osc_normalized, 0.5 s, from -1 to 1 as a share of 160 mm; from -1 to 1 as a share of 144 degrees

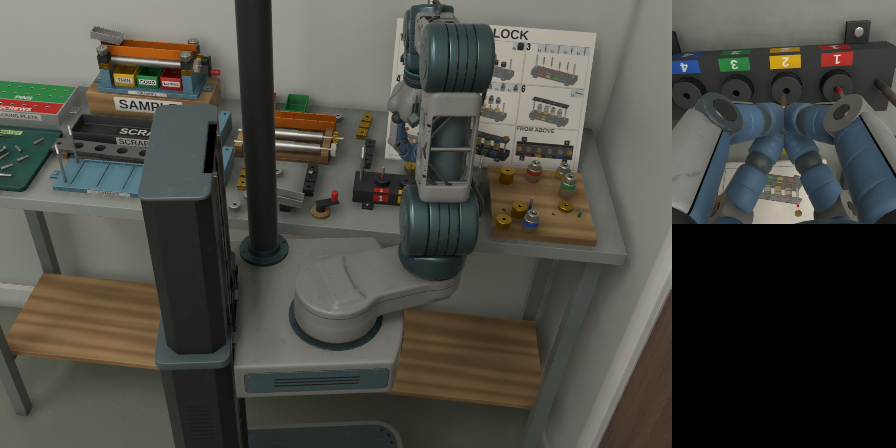R 233 360 114, 1 0 -100, -53 85 0, 1, tips 0 -10 157, 9 0 158, 0 10 158, -10 0 158. Base. Camera -25 -837 963, 7 75 -65, 100 -7 3

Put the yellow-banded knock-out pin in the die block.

[-0.011, 0.006, -0.007, 0.002, 0.002, 0.003, 1.00, 0.000, 0.000, 0.000, 0.000, 0.000, 0.000, 0.000, 0.000, 0.000, 0.000, 0.000, 0.000, 0.000, 0.000, 0.000]
